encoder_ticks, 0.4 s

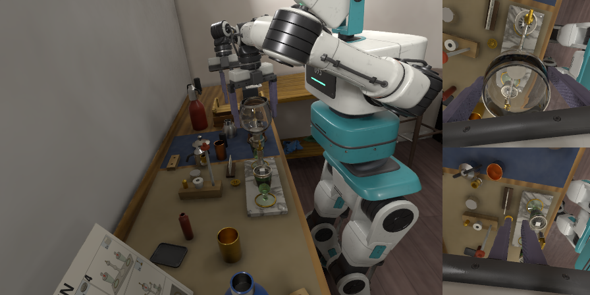R joints 105 63 -80 111 -66 96 -30, 401 -233 1106, 3 27 -96, -99 12 0, 20. L joints 121 9 -94 99 120 -87 12, 344 -29 1096, 1 0 -100, -97 -24 -1, 121. Torso joints 382. Base. Camera 477 752 1430, 0 -88 -47, -98 9 -16
3241,2767,1143,3308,1296,3141,1704,20,3422,2151,978,3180,3412,1063,2188,121,382,0,0,2048

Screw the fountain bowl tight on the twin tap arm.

3240,2767,1143,3309,1296,3140,1705,20,3495,2143,901,3181,3479,1130,2676,121,383,0,0,2048
